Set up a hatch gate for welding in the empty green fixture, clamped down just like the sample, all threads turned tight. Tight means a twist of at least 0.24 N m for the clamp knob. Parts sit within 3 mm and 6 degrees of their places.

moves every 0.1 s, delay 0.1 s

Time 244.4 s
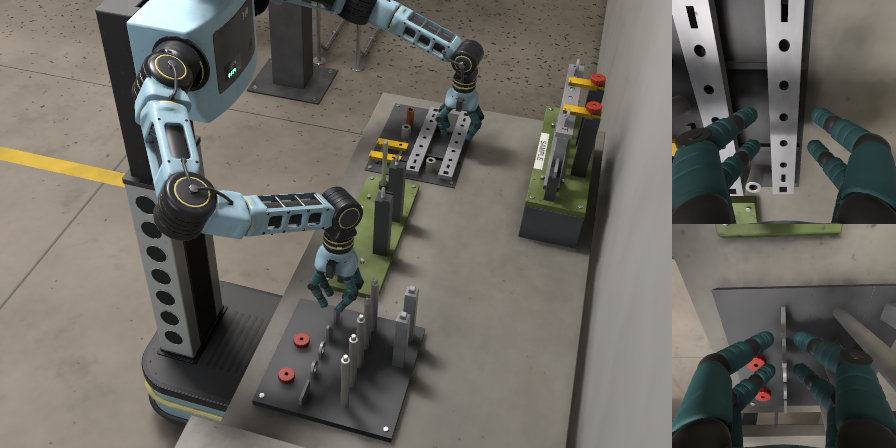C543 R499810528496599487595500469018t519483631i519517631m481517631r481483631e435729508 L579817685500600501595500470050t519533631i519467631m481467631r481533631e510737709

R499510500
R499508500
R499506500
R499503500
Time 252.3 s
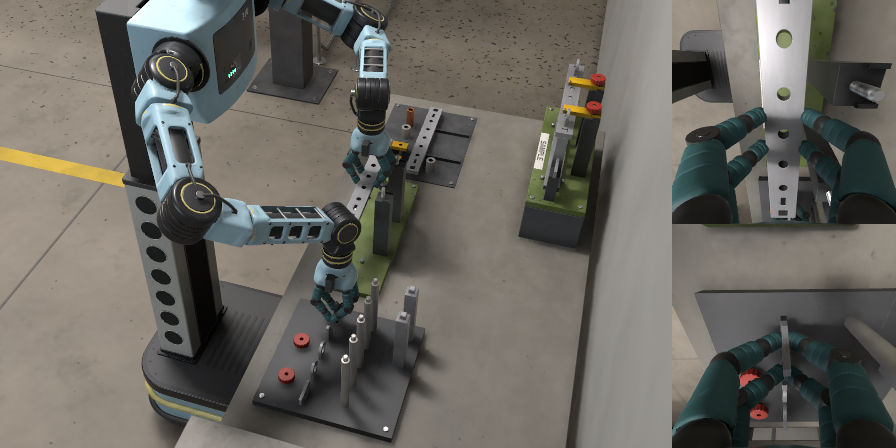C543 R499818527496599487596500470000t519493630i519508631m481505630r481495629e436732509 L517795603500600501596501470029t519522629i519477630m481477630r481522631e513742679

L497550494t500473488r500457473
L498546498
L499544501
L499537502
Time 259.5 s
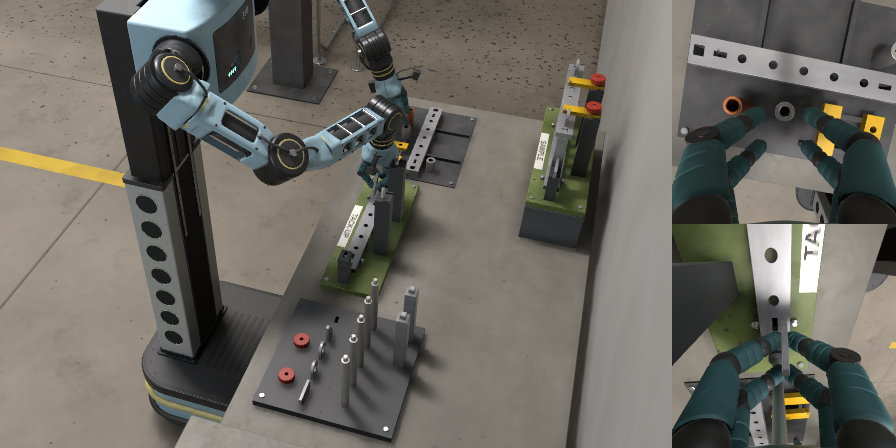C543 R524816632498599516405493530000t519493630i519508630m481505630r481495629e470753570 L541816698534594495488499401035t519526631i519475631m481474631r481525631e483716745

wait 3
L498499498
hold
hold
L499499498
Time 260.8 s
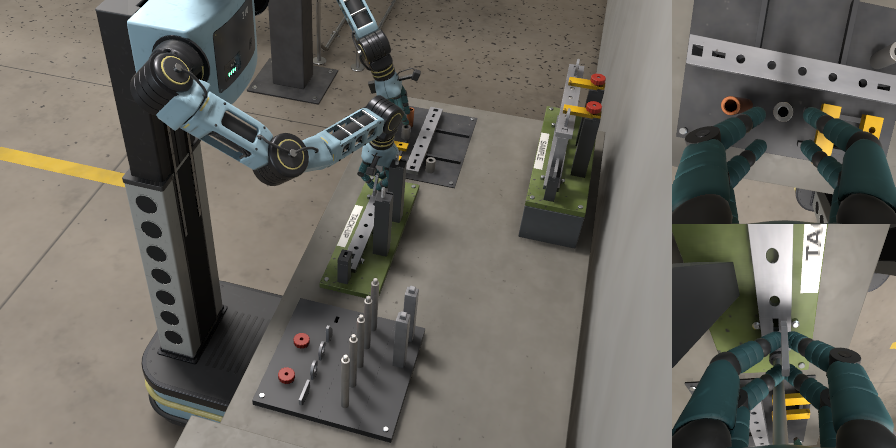C543 R525816632499599516405495530000t519493630i519508630m481505630r481495629e470753570 L541817698534594496487500401035t519526631i519475631m481474631r481525631e484717745

R503503498 L500521499
R501504499 L499519499
R500505499500500499500 L498517499t500494500i500506500m500506500r500495500
R499506499 L498512500t500488500i500511500m500512500r500489500
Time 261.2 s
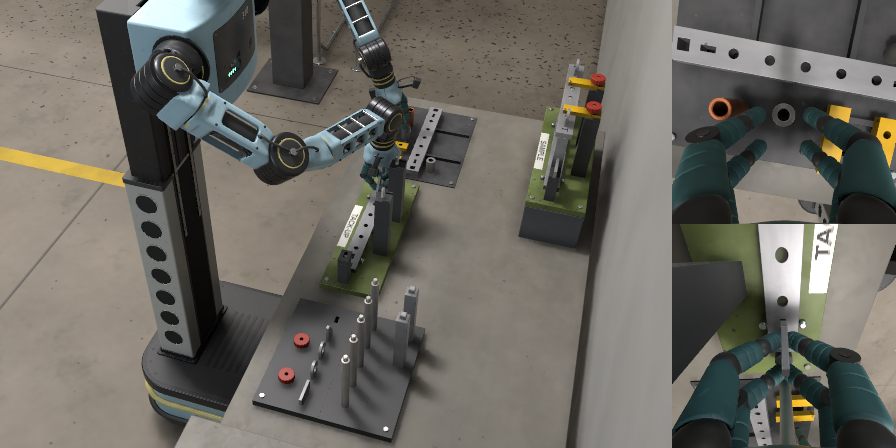C543 R526817632501599515405497530000t519493630i519508630m481505630r481495629e470753571 L542823698534594496487500401035t519526631i519475631m481474631r481525631e487720743

R499506499 Lr500489500
L499504500t500492498i500513496m500513496r500488497
Lt500484492i500527486m500524487r500476488
L499501500t500477487i500537477m500531480r500469480
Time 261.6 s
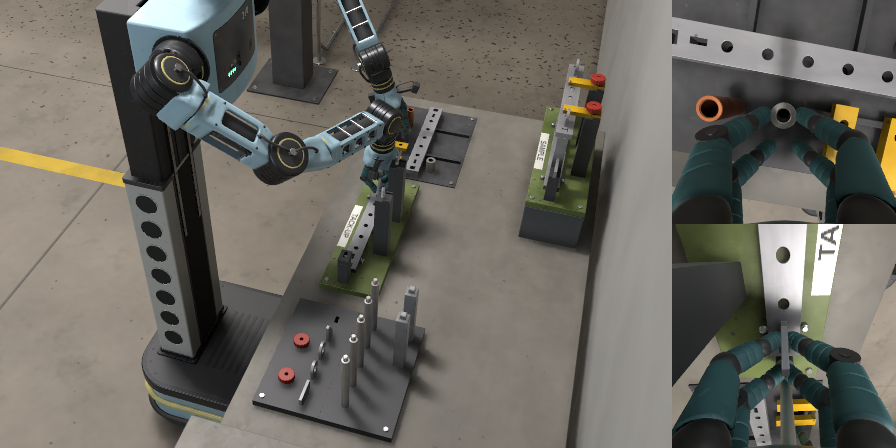C543 R526819631502599515405497530000t519493630i519508630m481505630r481495629e470753571 L541825698534594496487500401019t519517631i519482631m481488630r481513630e487720742

Lt500479489i500533480m500523485r500477485
Lt500475488i500537478m500522486r500477486
Lt500473486i500540474m500525483r500474483
Lt500472485i500541472m500527481r500473481
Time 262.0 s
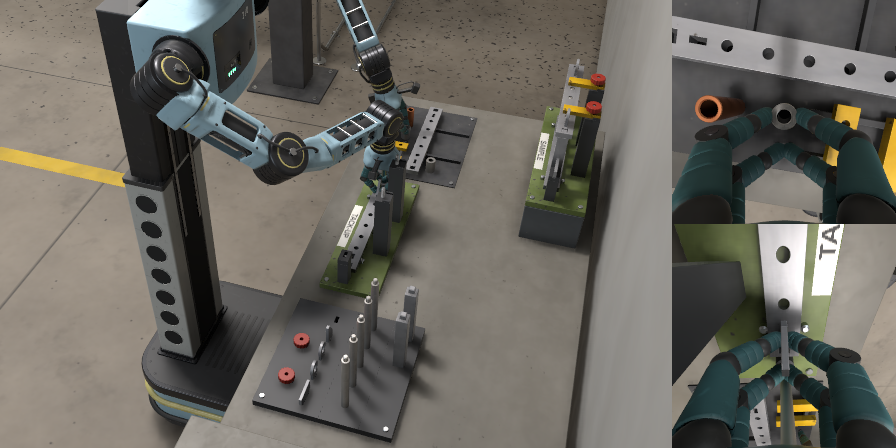C543 R526819632501599515405497530000t519493630i519508630m481505630r481495629e470753571 L542826698534594496487500401016t519516630i519484630m481495626r481505626e487721742

Lt500473486i500540473m500526482
L499496499i500540474r500474482
L499492499
L499485499t500474487i500539475m500525483r500475483
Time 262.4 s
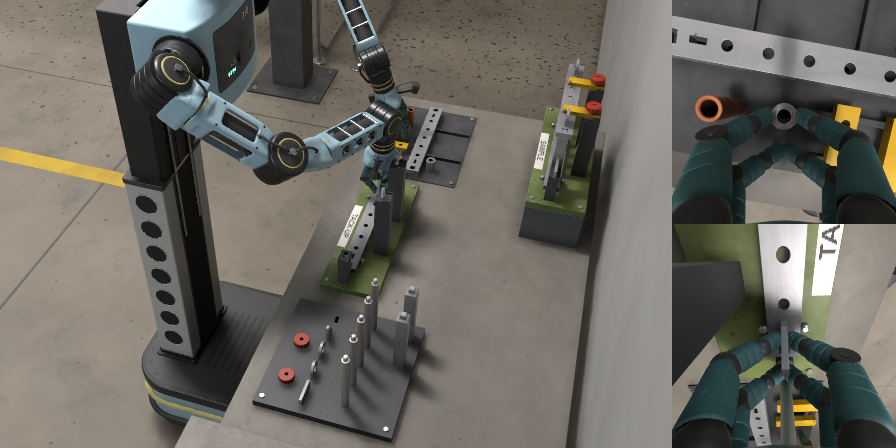C543 R526819632501599515405497530000t519493630i519508630m481505630r481495629e470753571 L541825698534594496487500401016t519516630i519484630m481495626r481505626e487720742

L499481499
L498484500t500475488i500538476m500524484r500476484
hold
L499495500i500537477m500523484r500477484
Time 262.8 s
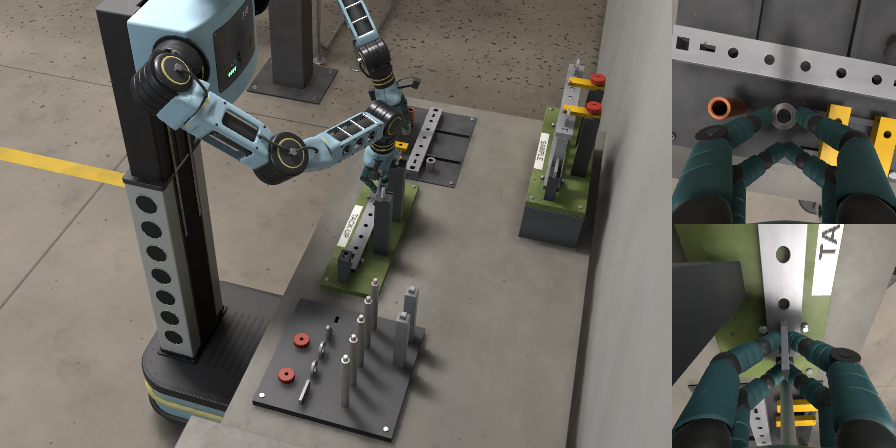C543 R526819632502599515405497530000t519493630i519508630m481505630r481495629e470753571 L541821698534594496487500401016t519516630i519484630m481495626r481505627e485718744

hold
hold
Lt499476489i500537478m500522485r500477485
hold
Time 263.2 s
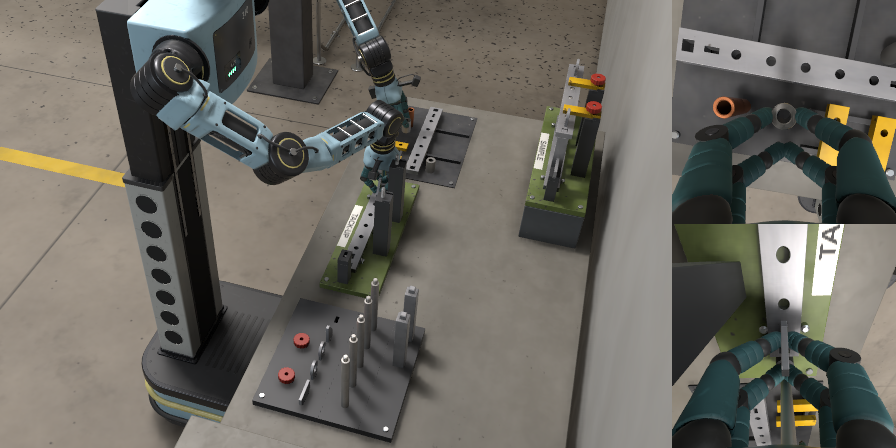C543 R526819632501599515405497530000t519493630i519508630m481505630r481495629e470753571 L541820698534594496487500401016t519516630i519484630m481495626r481505627e485718744

R498502499 Li500536478
R498504499 Lt500477489m500522486r500478485
R498505499
R499503500t500520489i500465472m500470477r500530477 Li500535479m500521486r500479486
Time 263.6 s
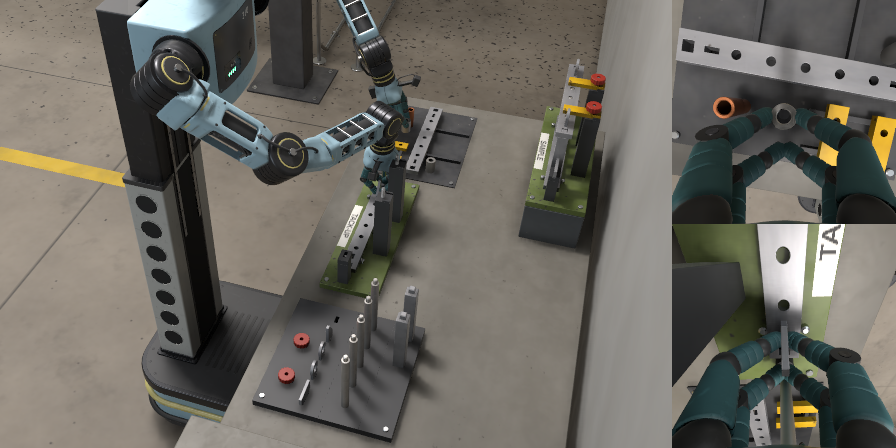C543 R526820631502599515405497530000t519493630i519508630m481505630r481495629e470753571 L542820698534594496487500401016t518516630i519484631m481495626r481505627e485718744

Rt500507497i500486493m500488494r500511494
Rt500499500i500501500m500501500r500499500
Rt500497500i500503500m500503500r500497500 Lt500478490i500535480m500520487r500479487
Rt500495500i500505500m500505500r500496500 L499499499
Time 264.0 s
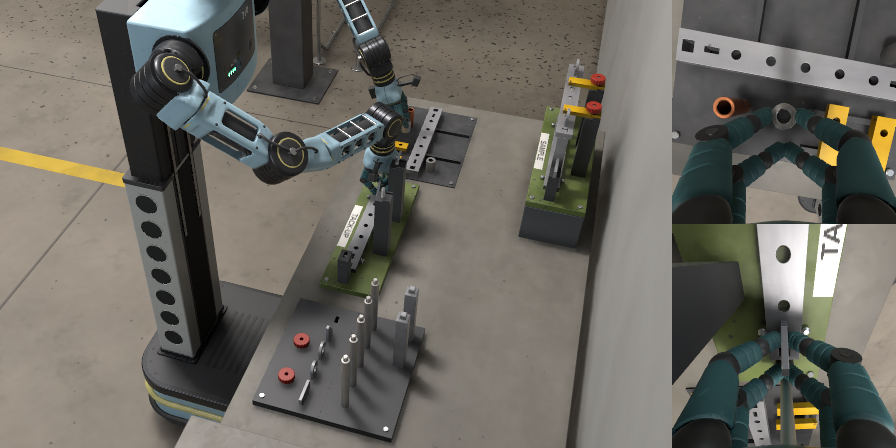C543 R526821632502599515405497530003t519491631i519510631m481507630r481493630e470753572 L541820698534594496487500401016t518516630i519484631m481495626r481505627e485718744

Rt500493500i500507500m500507500r500493500
Rm500507501r500493501
Ri500503500m500506501r500494501
L498497499
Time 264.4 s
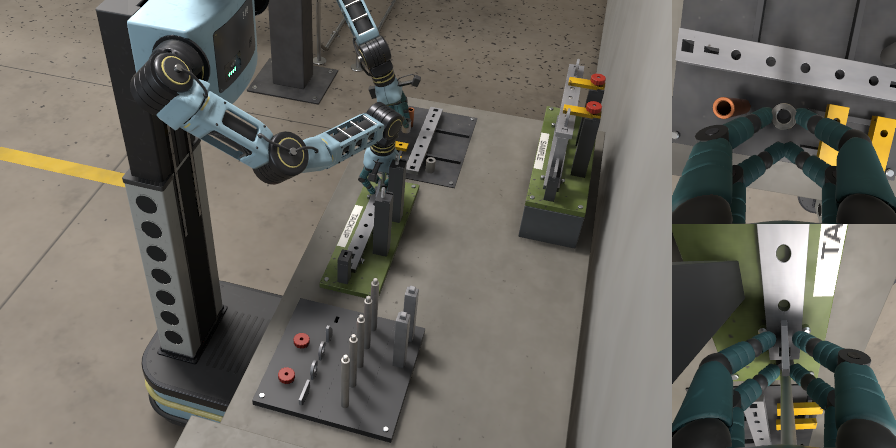C543 R526821632502599515405497530016t519484631i519516631m481514631r481486631e470753572 L542820698534594496487500401016t518516630i519484631m481495626r481505627e485718744

L497488496
R498498499 L496476493500501499500
R498489499r500499500 L494460486500505499500
R498477499 L492450479500511500500
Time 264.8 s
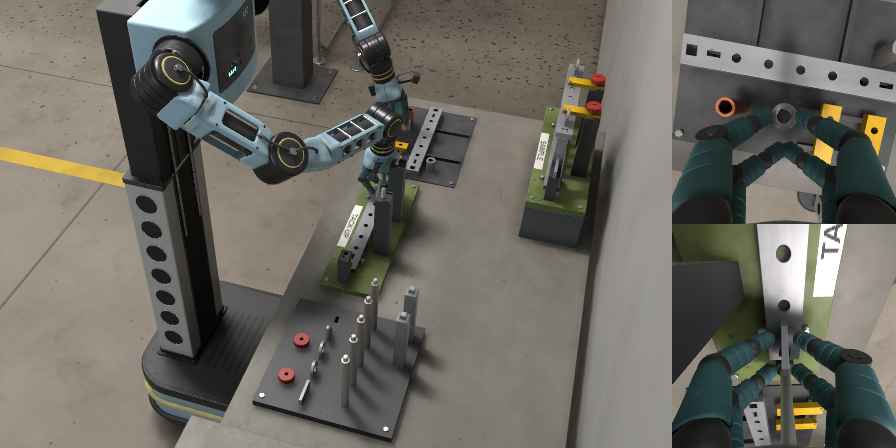C543 R526820632501599515405497530016t519484631i519516631m481515631r481485631e470753571 L541814696534594495486500401016t518516630i519484631m481495626r481505627e483716745

R498460499 L488449469500522500500
R498447499e507491489 L485455460500534501500
R494438497e507491487 L482462450500546501500
R489436495501500500500 L480465443500554501500
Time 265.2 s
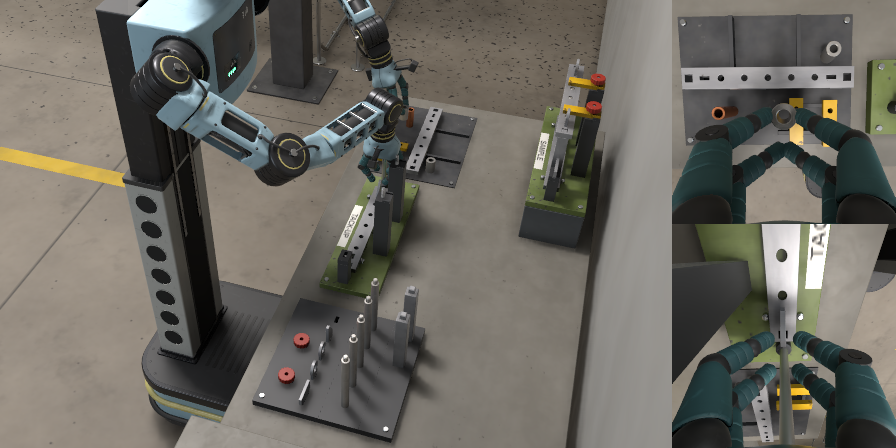C543 R526806631502599515405497530016t519484631i519516631m481515631r481484631e472751567 L537800685531594486457501410016t518516630i519484631m481495626r481505627e479713747

R483443488502500499500 L478466437500557500500i500534480r500480487
R479456481504500499500 L477466436500555500500e526501488
R475478471506500498500 L478467439500547500500
R472497462507500498500 L480469446500538500500
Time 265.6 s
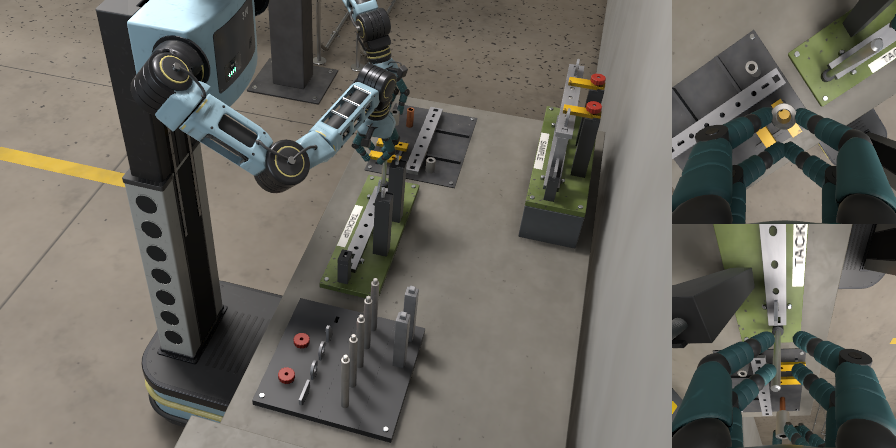C543 R521791627504598519405498530016t519484631i519516631m481515631r481484631e470751558 L531790666518594472414501448016t518516630i519484631m481495626r481506627e485714744

R470509452506500498500 L483477455500525501500
R468512444504500499500 L486484464500515500500
R469512435 L489492474
R472511428502500500500t500499500i500501500m500502500r500499500 L492496482499503500500
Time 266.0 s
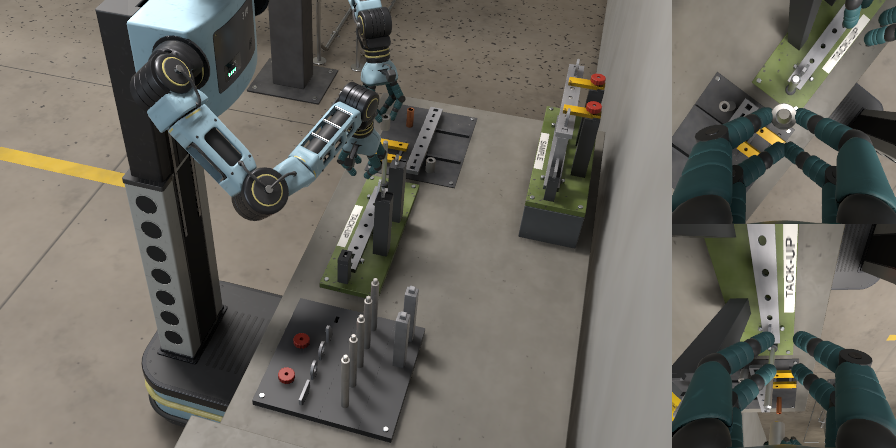C543 R512794611506597524405499530016t519484631i519516631m481515631r481484631e458755541 L526784653511594469405501469016t518516630i519484631m481495626r481506627e493714739

R475511423
R477511420 L497499495
R478511419
R479511418
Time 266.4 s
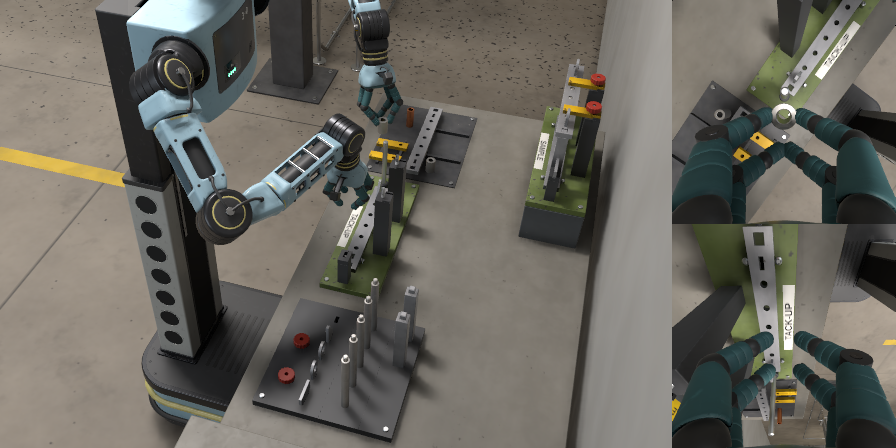C543 R505797587507596526405499530018t519483631i519517631m481517631r481483631e443752524 L525783651510594468405500469016t518516630i519484631m481495626r481506627e494714738

R480510418500500500500
R481510418501500500500
R483510418502500499500
R486510418503500499500
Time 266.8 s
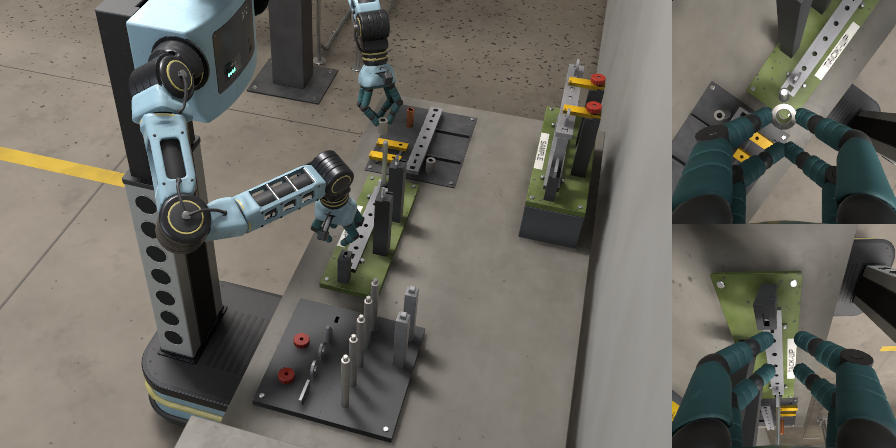C543 R499801561507596527405498530018t519483631i519517631m481517631r481483631e427743512 L525783650510594468405500469016t518516630i519484631m481495626r481506627e494714738

R489510421505500497500
R491510425507500496500
R493510433508500496500
R495511440508500496500
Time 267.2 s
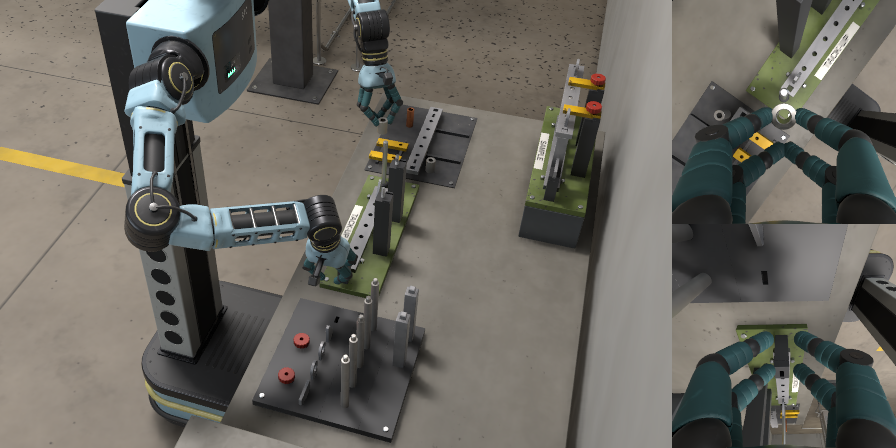C543 R497804537509594534405499530018t519483631i519517631m481517631r481483631e418736508 L525783650510594468405500469016t518516630i519484631m481495626r481506627e494714738

R497514451507501497500
R499517462505501497500
R499517473
R499514483
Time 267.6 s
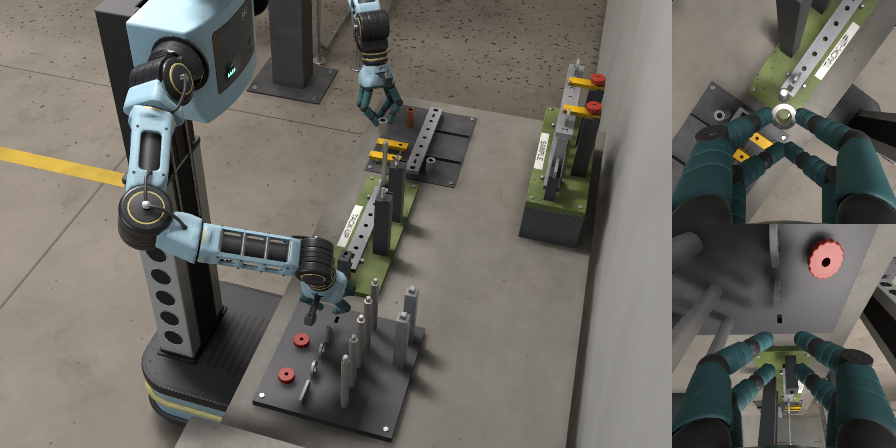C543 R497809524512591541405500530018t519483631i519517631m481517631r481483631e417736508 L525783650510594468405500469016t518516630i519484631m481495626r481506627e494714738

R499509491
hold
Li499535479
hold
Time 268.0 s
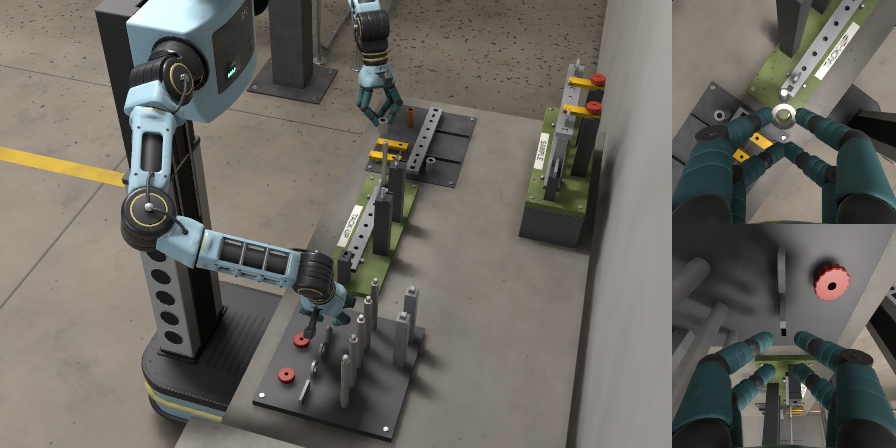C543 R497811521513591540405500530018t519483631i519517631m481517631r481483631e417737509 L525783650510594468405500469016t518516630i519484631m481495626r481506627e494714738

hold
hold
hold
R500499501 L499500502
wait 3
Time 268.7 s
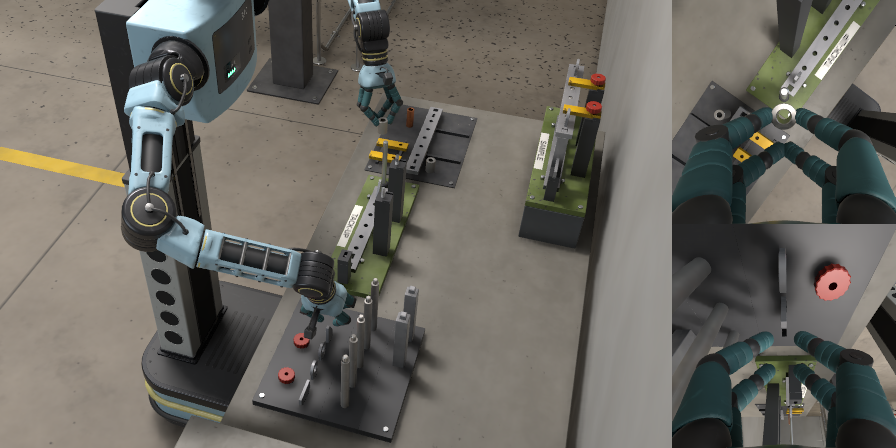C543 R497811521513591540405500530018t519483631i519517631m481517631r481483631e418737509 L525784651510594468405500469016t518516630i519484631m481495626r481506627e494714739

hold
R500505502500499500500 L502500492
R500511503 L504500484499501500500
R500516502 L505501481
R499519501 L504502483t501479490i499535479
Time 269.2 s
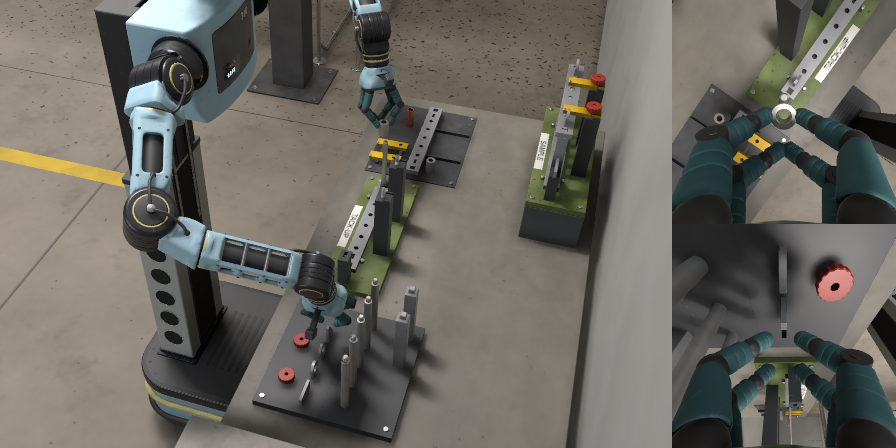C543 R497814522512591541405500530018t519483631i519517631m481517631r481483631e419739509 L526784647510594468405500470016t518516630i519484631m481495626r481506627e497715736

R499518500 L502504490499500499500i499535479
R498515501t500504500i500495500m500495500r500505500 L500506495i499535479
R499510501 L499509499
R499507501t500504500i500495500 L499512501
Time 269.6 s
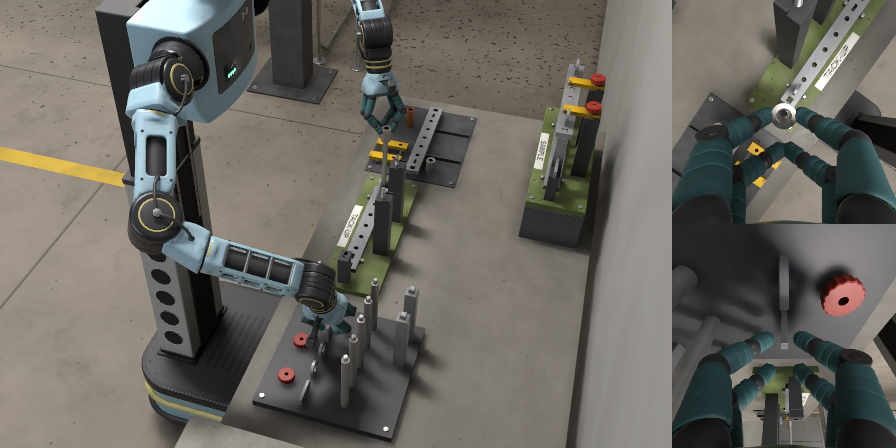C543 R497819522512591541404500530013t519485631i519514631m481514631r481486631e420741510 L527786644511594467405500470016t520516630i519484631m481495626r481506627e500716734

Rt500504500i500495500m500495500r500505500 L500521501e505503494
Rt500504500i500495500m500495500r500505500 L499530501
Rt500504500i500495500m500495500 L499537500
Rt500504500i500495500m500495500r500505500 L499540500
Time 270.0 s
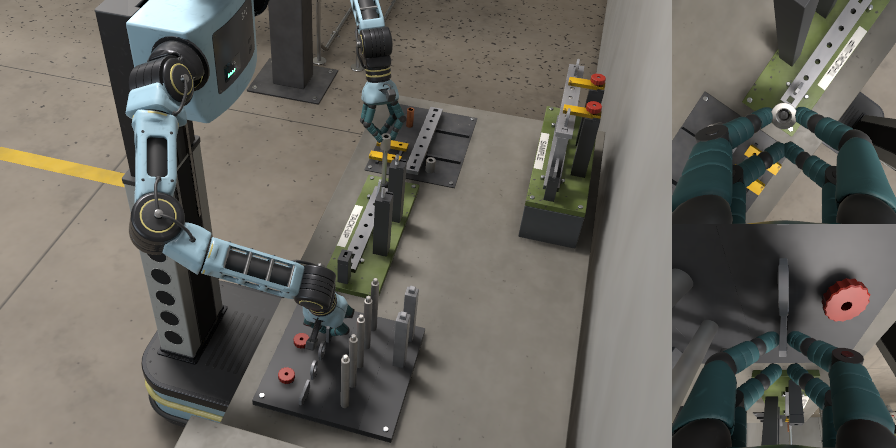C543 R497820522512591540404500530004t519490631i519510631m481509631r481491631e420742511 L527794644511594467405500470016t520516630i519484631m481495626r481506627e501718732

Rt500499500i500500499m500495500r500505500 L499542501
Rt500506497i500490495m500492496r500508496 L499542501
R499496500t500517491i500473484m500476485r500524485 L499543501
R499492501t500527483i500461470m500464470r500536470 L499541500
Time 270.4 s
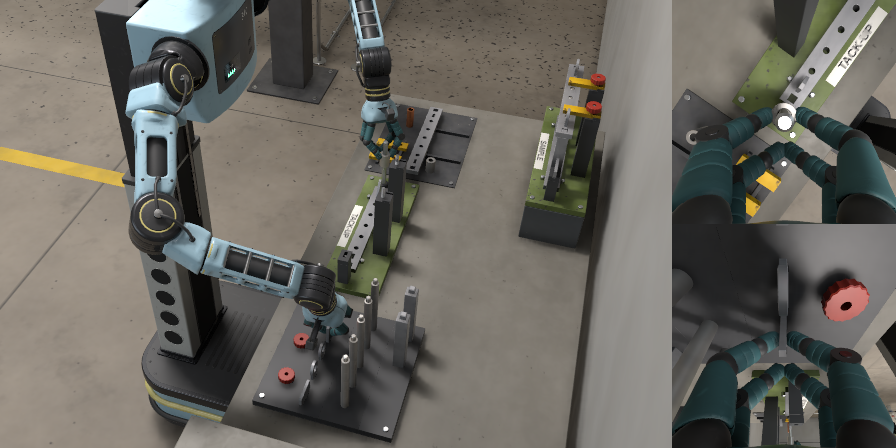C543 R497820522512591540404500530001t519491630i519508630m481506630r481495630e420742511 L527808644510594467405500470016t520516630i519484631m481495626r481506627e503723729

R499485501t500528481i500460466m500462466r500538466 L498534501
R499481501t500528481m500463467r500537467 L498525501
R499484500t500527482 L499517501
R499490500 L499511500
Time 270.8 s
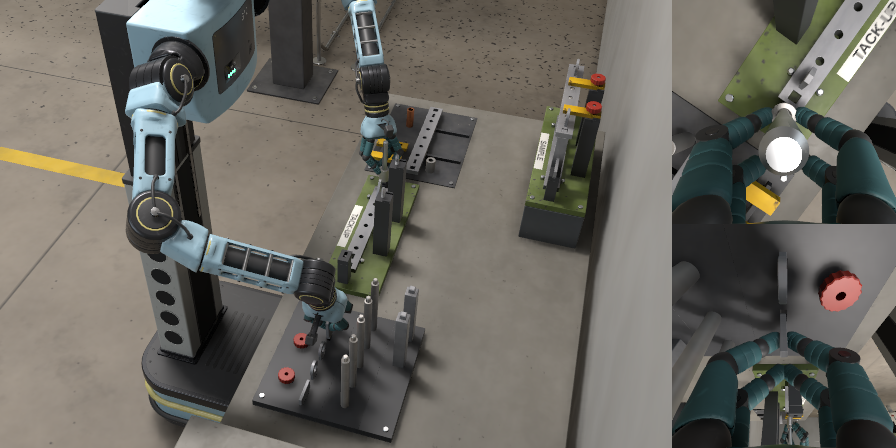C543 R497816522512591540405500530000t519492629i519507630m481505630r481496630e419739509 L527817644511594467405500470016t520516630i519484631m481495626r481506627e504727727

hold
hold
hold
hold
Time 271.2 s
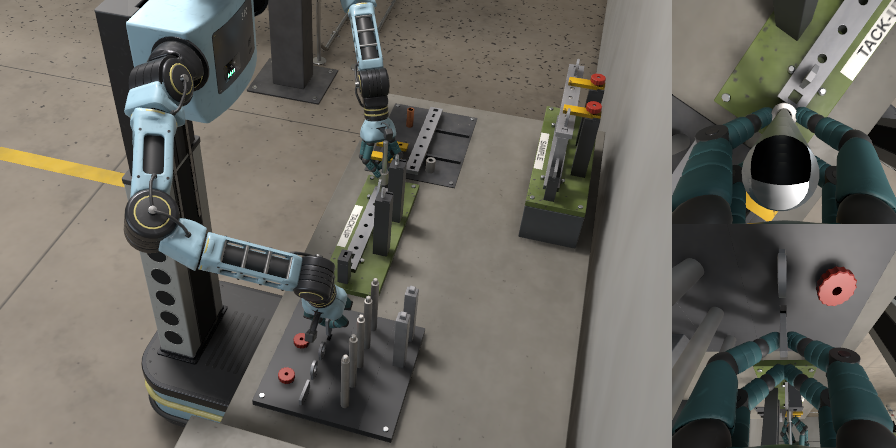C543 R497815522512591540405500530000t519492629i519507630m481505630r481496630e418739509 L527818644511594467405501470016t520516630i519484630m481495626r481506627e504728726

R499497503 Lt499489496i500519491m500511494r500489494
R498495508 Lt500499500i500499500m500501500r500501500
R497491516 L499500501t500502500i500498500m500498500r500502500
R495489524 Lt500504500i500496500m500496500r500504500
R494487535 Lt500507500i500494500m500489501r500509501
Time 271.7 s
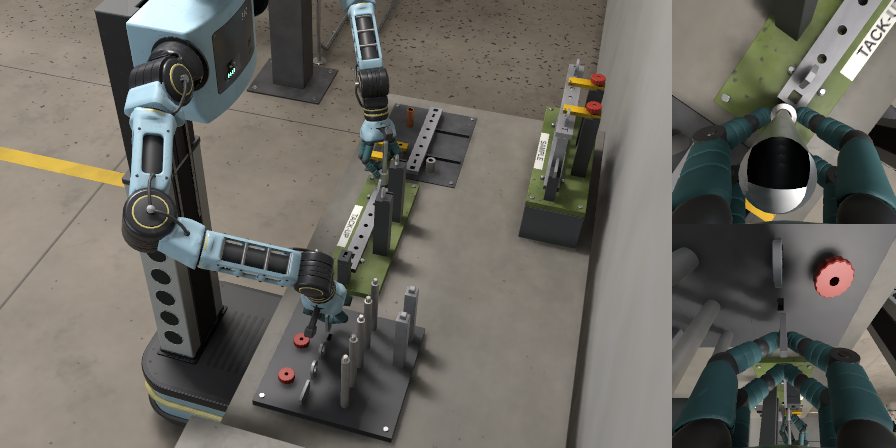C543 R496813526513591540405500530000t519492629i519507630m481505630r481496630e417738509 L527818644511594467405500470022t519519630i519481631m481493627r481508627e504728726

R492485545 Lt500508501i500494500m500487503r500512503
R491484556 Lt499503500i500496500m500487503r500512503
R492484565 L499498501t499500501m500491503r500509503
R496485571 L500494504m500494501
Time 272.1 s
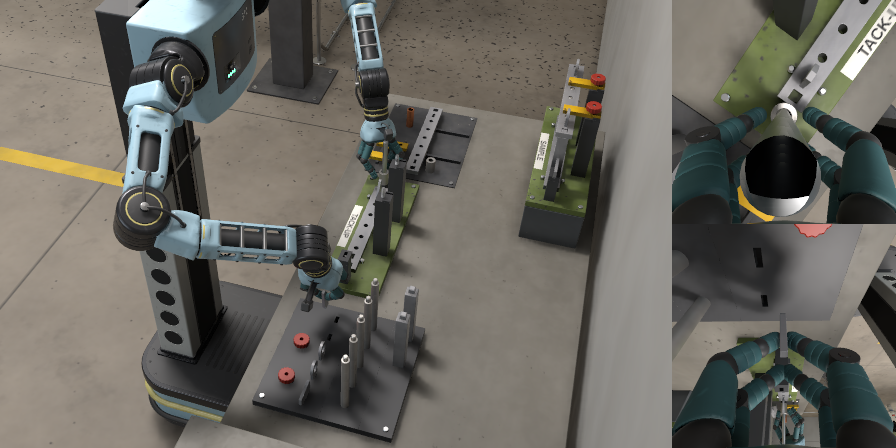C543 R494808541513591540405500530000t519492629i519507630m481505630r481496630e415736508 L527818644511594467405500470033t519524631i519476631m481480630r481521630e504728726

R503485574 L500488508m500496501r500503501
R511486571501500501500 L502481516
R517488565 L504477524500499500500
R522492556 L506481535500495500500r500501500
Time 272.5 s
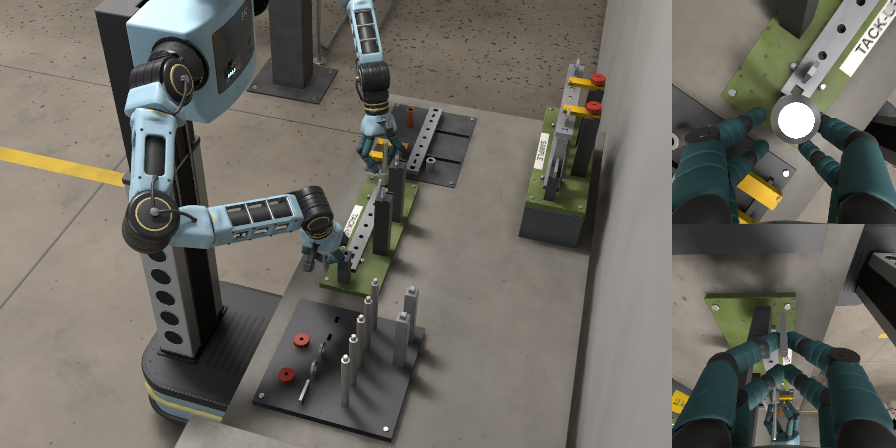C543 R496804563512591540405499530000t519492629i519507630m481505630r481496630e420742511 L528814648511594467405501470032t518523631i519476631m481476631r481523631e501725730

R524498547 L509488545500489500500
R525510536 L512495556500478501500
R524521527 L515498565500468501500i500501500
R520525518500500500500 L517498572501457501500
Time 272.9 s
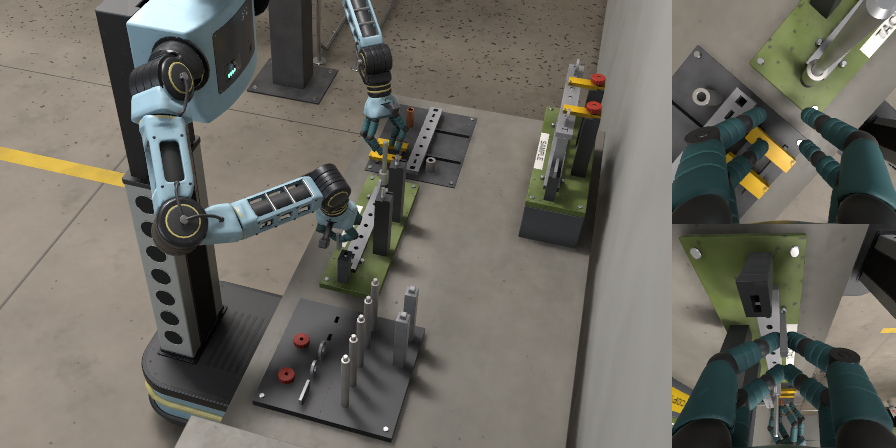C543 R504806576511591540405498530000t519492629i519507630m481505630r481496630e431750518 L532811664516594469412500452032t518523631i519476631m481476631r481524631e492720739

R514524511 L520498577501450500500
R508516506 L521498577501445500500
R503509502 L521499574501443500500
L519499567501445500500
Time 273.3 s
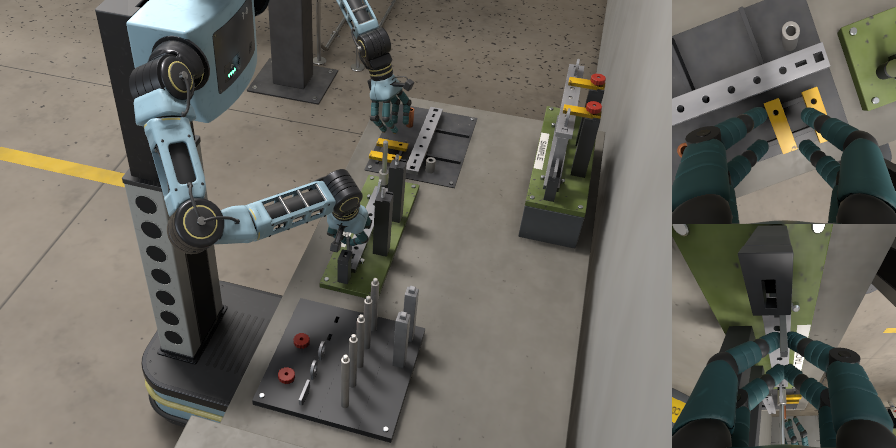C543 R508812579511591540404498530000t519492629i519507630m481505630r481496630e435754522 L538811688529594483451499413031t518523631i519476631m481476631r481524631e481715746

L517500558501449500500
L514501548501459499500
L511502539501470499500
L508502528
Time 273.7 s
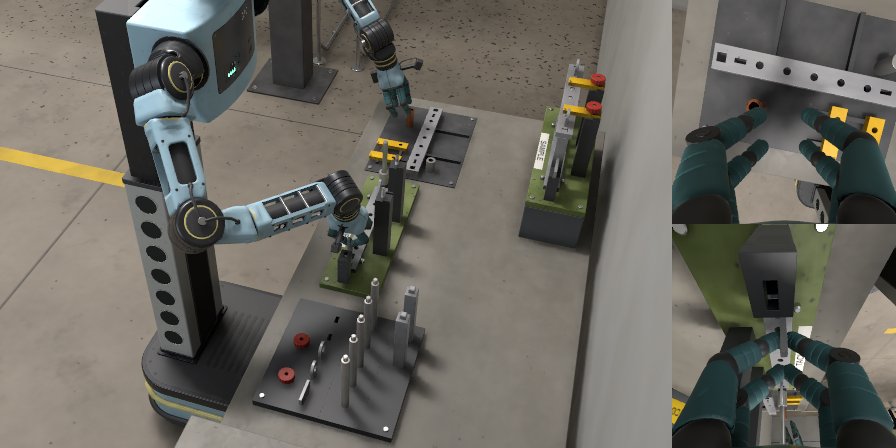C543 R508813579511591540405498530000t519492629i519507630m481505630r481496630e434754522 L543811706534594499497500400031t518523631i519477631m481476631r481524631e479714747

L505501519500492500500
L502500510500497500500
hold
hold
